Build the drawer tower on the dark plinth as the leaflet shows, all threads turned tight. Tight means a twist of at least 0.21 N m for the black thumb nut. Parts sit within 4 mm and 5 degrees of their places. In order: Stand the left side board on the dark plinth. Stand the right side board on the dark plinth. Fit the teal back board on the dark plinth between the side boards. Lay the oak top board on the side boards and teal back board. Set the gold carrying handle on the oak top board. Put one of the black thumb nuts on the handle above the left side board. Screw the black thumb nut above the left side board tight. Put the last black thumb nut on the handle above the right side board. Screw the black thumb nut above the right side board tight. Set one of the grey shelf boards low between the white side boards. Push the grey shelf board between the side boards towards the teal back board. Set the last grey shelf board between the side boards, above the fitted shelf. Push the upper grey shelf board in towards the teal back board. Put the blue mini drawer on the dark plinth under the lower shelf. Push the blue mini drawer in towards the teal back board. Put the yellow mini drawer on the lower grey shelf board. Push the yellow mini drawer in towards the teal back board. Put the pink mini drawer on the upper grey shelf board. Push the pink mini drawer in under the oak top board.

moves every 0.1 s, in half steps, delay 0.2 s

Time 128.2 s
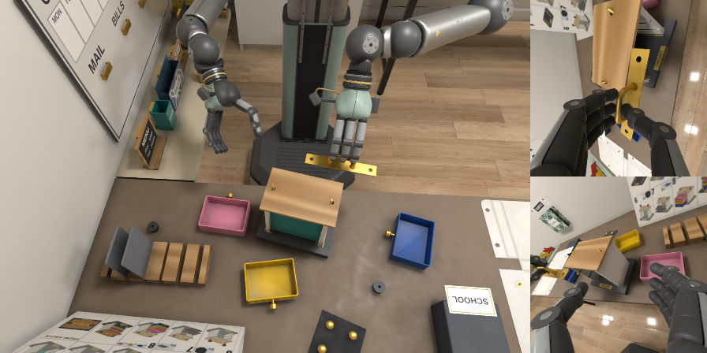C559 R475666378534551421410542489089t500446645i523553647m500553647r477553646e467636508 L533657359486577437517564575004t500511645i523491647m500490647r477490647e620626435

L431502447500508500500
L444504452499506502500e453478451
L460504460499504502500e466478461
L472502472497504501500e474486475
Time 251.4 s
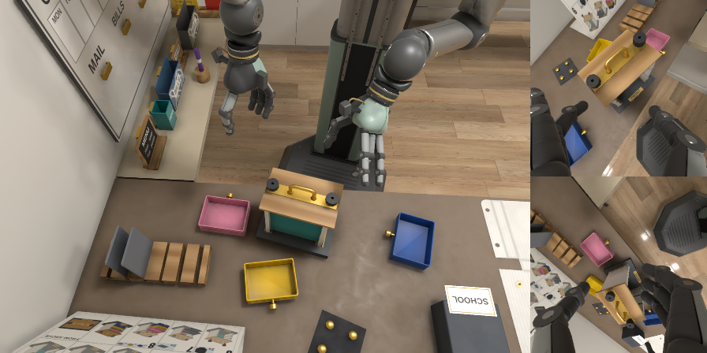C559 R483644377497598481563517576072t500449646i523539647m500539647r477538647e431543428 L537658358457581460455519587088t500554645i523398630m500447647r477398629e622639441

R480492496491464512500t500509500i500493500m500489500r500495500
R478494496491464512500t500510500i500494500m500494500r500495500
R479496494493466512500t500511500i500495500m500496500r500496500
R480498492493466512500t500512500
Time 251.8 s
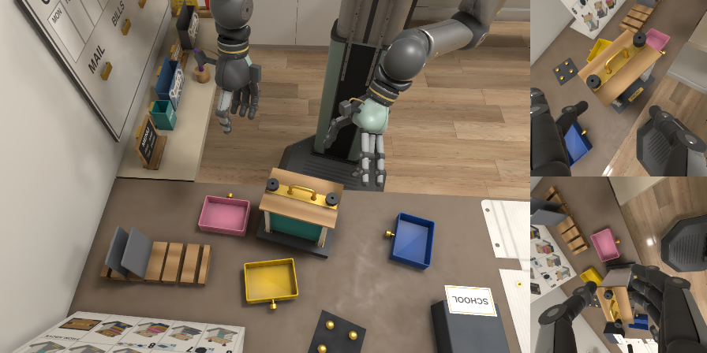C559 R477643375495596472535528589045t500461646i523526647m500524647r477525647e427543437 L537658358457581460455519587089t500554645i523398630m500447647r477398629e622639441

R478500489492464514500t500506499i500498499r500499499
R478502489492466514500t500508498i500496499m500496499r500496499e492504520
R477504489492466516500t500503499i500500499m500500499r500499500e492504520
R475506486492466516500i500500501m500500499r500501500e492504525
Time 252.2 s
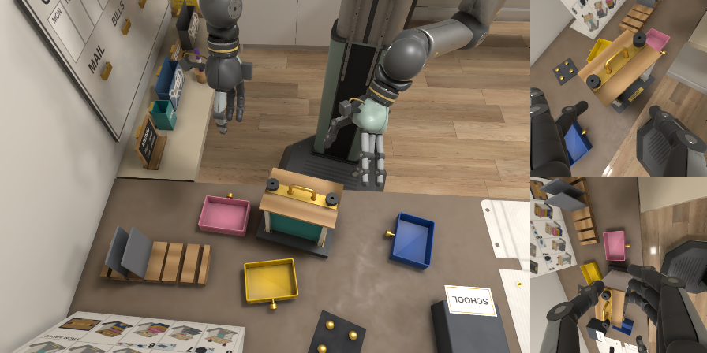C559 R472643373494594465507535593032t500472645i523521646m500522647r477522646e425544442 L537658358457581460455519587089t500554645i523398630m500447647r477398629e622639441

R474510483492466516500t500508498i500497499m500497499r500497499 Le499504497
R473512481493466517500t500514496i500493498m500493498r500494498
R472512478493466517500t500515495i500493498m500493498r500493498e491524522
R469516479493468519500t500497501i500504501m500503501r500503501e490534524
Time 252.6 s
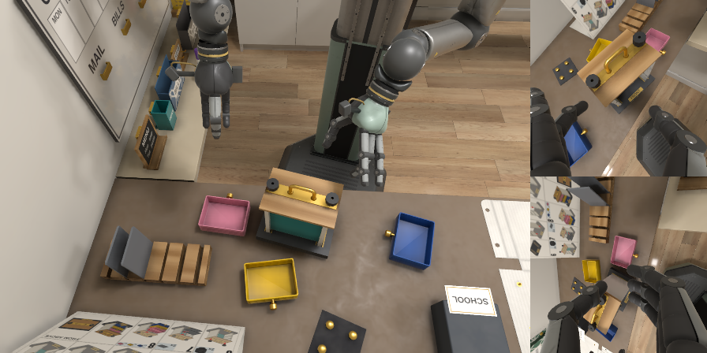C559 R466645369493590458479540589024t500477644i523519646m500519646r477520646e424546446 L537658358457581460455519587089t500554645i523398630m500447647r477398629e622639441

R466518476492468520500t500492503m500506502
R467522474493468519500
R464524471493468519500
R462528470494468521500t500498501
